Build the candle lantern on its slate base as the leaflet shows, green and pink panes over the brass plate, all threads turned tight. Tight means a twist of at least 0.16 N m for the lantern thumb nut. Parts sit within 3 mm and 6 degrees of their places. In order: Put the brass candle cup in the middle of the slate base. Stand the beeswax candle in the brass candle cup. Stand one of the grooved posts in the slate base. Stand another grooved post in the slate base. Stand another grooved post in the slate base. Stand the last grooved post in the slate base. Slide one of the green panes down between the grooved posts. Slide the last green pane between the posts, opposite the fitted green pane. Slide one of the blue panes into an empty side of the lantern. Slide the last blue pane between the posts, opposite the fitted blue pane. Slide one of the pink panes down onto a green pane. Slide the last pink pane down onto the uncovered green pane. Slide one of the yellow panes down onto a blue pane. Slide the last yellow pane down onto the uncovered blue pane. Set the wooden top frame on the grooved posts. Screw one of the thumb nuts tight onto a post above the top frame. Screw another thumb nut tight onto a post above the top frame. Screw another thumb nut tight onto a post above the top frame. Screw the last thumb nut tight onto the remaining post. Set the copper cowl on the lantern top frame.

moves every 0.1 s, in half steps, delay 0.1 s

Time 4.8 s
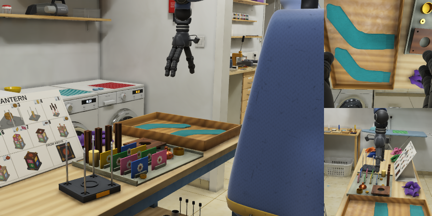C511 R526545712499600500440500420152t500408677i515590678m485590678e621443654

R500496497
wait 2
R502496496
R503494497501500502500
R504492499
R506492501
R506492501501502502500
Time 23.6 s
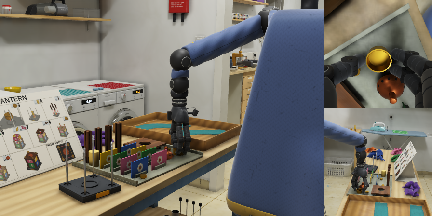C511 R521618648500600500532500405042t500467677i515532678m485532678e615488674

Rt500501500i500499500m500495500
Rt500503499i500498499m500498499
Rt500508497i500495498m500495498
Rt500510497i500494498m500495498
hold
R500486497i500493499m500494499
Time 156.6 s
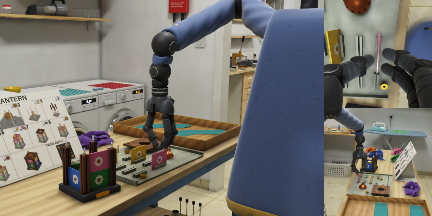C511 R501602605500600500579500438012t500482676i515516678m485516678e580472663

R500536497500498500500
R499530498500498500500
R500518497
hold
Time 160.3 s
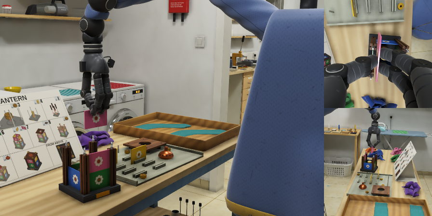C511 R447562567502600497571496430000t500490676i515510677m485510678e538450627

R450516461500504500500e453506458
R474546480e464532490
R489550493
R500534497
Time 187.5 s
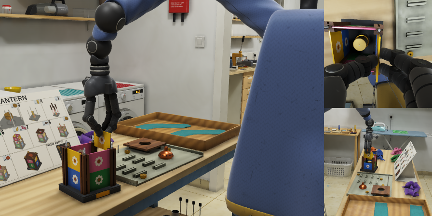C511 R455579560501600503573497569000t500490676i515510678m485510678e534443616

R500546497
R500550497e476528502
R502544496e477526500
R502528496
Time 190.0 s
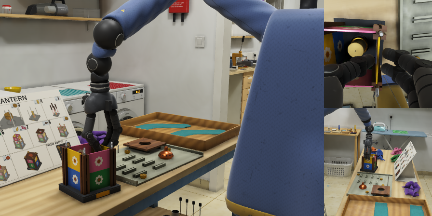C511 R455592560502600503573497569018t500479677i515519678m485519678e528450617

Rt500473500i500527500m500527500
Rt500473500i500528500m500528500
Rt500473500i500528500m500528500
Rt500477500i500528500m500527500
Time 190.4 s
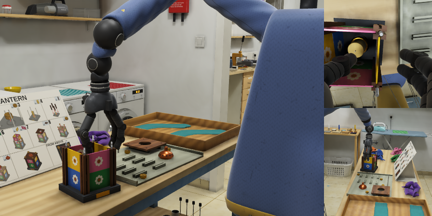C511 R455592560501600503573497569084t500446677i515552679m485552678e528450617

Rt500477500i500524500m500522500
Ri500516499m500516499
hold
Rt500496499
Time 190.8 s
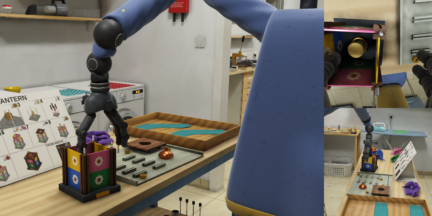C511 R455592560501600503573497569137t500420677i515580679m485579678e528450617

hold
Rt500499500
hold
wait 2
R500494497
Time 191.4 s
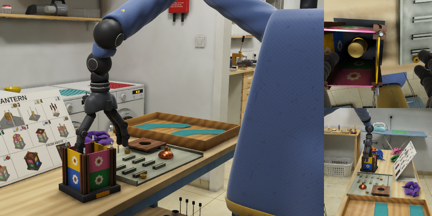C511 R455592560501600503573497569141t500418677i515581678m485581678e528450617

R502476496
R502454496
R500428497
R501416504502502499500
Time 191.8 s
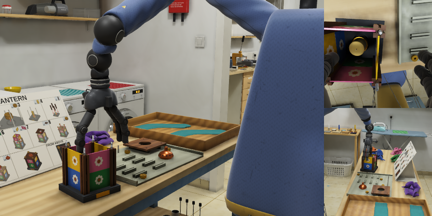C511 R455587560501600503573497569141t500418677i515581678m485581678e530447617

R511430532500516500500e544466510
R519458565500528500500e553486537
R525490588500536500500e551510559
R528514598500538500500e546526566
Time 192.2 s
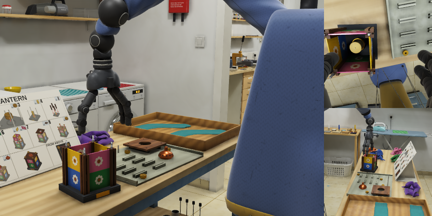C511 R457574567501600503579497561141t500418677i515581678m485581678e540440620

R529528597500538500500e543532566
R531532596500538500500e543534563
R530530594500538500500e543536560
R529530597501538502500e546536558
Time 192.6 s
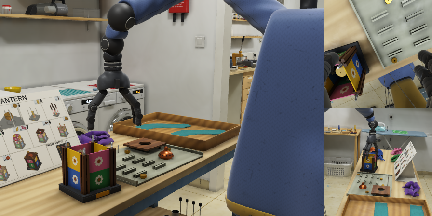C511 R463579588502600501593498537141t500418677i515581678m485581678e550446633

R529532597501540502500e547536555
R531532596500540500500
R528530595500538500500
R528530598503538500500e550568565
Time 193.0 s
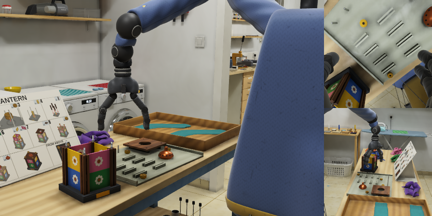C511 R469586609502600500600498509141t500418677i515581678m485581678e561453645

R529530597503538500500e550570562
R529534597503538500500e549556551
R528530595501538502500e547540539
R530530594501538502500e546538535
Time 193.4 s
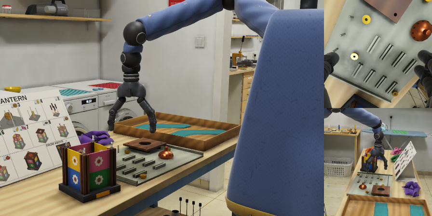C511 R475593630501600499598499481141t500418677i515581678m485581678e572465657

R531532596503538500500
R530538594503538500500
R525542588503536500500e537572540
R521542573501532502500e532572536
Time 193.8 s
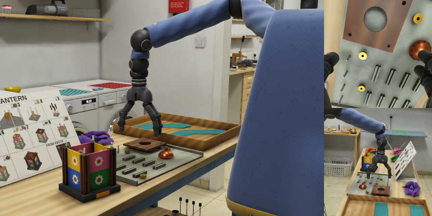C511 R481600650501600499589499455141t500418677i515581678m485581678e581472664

R515542547501526502500
R509532524503518500500
R504516505
R500502500
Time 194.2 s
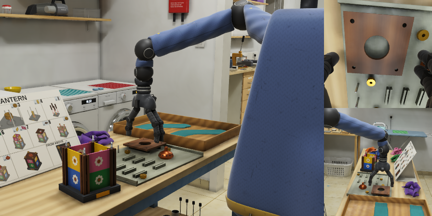C511 R485609662500600499579499439141t500418677i515581678m485581678e586483669

hold
hold
hold
hold
R497500497
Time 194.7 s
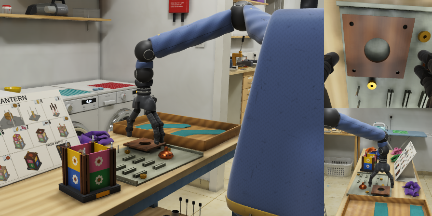C511 R485610663500600500579500438141t500418677i515581678m485581678e586484669

R497508497
R499520498
R500528497
R500530497
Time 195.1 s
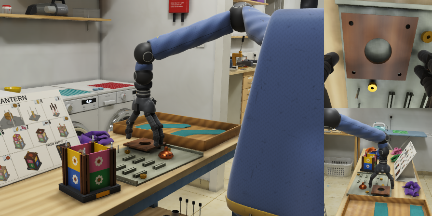C511 R484612663500600500579500438141t500418677i515581678m485581678e585485669

R500524497501498502500
R500512497
hold
hold
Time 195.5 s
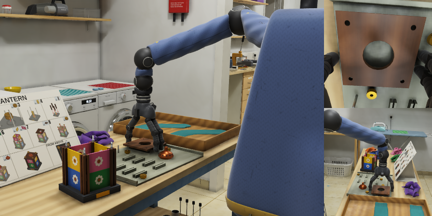C511 R484618663500600500579500439141t500418677i515581678m485581678e584488670

R500498497t500504500i500496500m500495500
Rt500505500i500495500m500494500
Ri500495500m500494500
Rt500502500i500495500m500494500
Rt500502500i500495500m500499500
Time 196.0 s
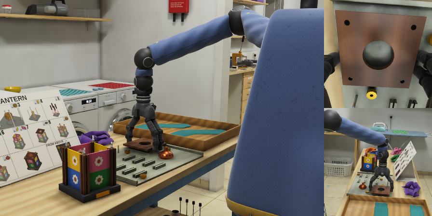C511 R484618663500600500579500439131t500422677i515576678m485575678e584488670

Rt500497500i500495500
Rt500503501i500498501m500495501
Rt500513503i500492502m500488502
Rt500523503i500487502m500483502
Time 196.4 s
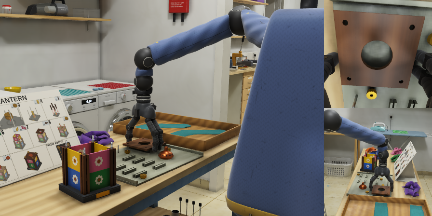C511 R484618663500600500579501439130t500420677i515573678m485573678e584488670

Rt500523503i500485502m500483502
R502494496t500523501i500484501m500482501
R502478496m500481501
R498458491i500483501
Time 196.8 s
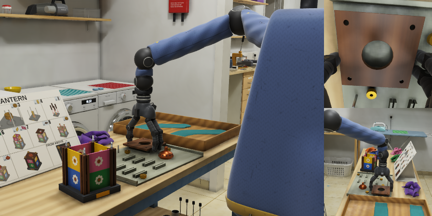C511 R484618663500600501579501439126t500423677i515572679m485572678e584488670

R489442470500502500500t500522502e494472489
R480436444500504500500e483468485
R473440422e471470483
R468446410499502498500e462476482
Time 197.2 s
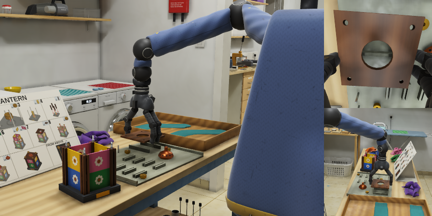C511 R482607655499600500578501437126t500423677i515572678m485571678e584482668

R466454404499504498500e454478478
R466460401e450480476
R466462401500504500500e449482475
R465460400e447482473
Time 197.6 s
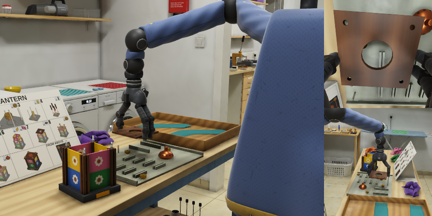C511 R475598635500600500577500436126t500423677i515572678m485571678e575477664

R465460400500504500500e446482472
R465460400e446480469
R465460402500504500500e444482466
R466460401e445482464
